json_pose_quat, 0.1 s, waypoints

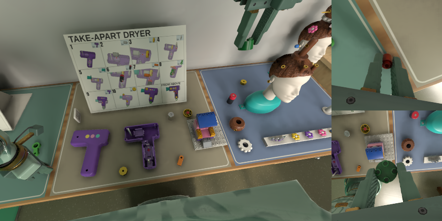R 439 -239 352, 0 -1 -100, 13 -99 1, 31. L 320 371 25, 0 1 -100, -67 -74 0, 14. Base. Head -9 57. Camera 157 -10 546, 53 -8 -84, -15 -99 0
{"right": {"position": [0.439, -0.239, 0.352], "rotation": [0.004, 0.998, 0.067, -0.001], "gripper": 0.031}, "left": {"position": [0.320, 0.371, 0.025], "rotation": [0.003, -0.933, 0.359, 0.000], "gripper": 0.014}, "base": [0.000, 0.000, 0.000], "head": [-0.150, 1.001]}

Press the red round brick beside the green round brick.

{"right": {"position": [0.440, -0.239, 0.352], "rotation": [0.004, 0.998, 0.070, -0.002], "gripper": 0.021}, "left": {"position": [0.326, 0.365, 0.096], "rotation": [0.000, -0.934, 0.358, -0.002], "gripper": 0.000}, "base": [0.000, 0.001, 0.000], "head": [-0.136, 1.001]}
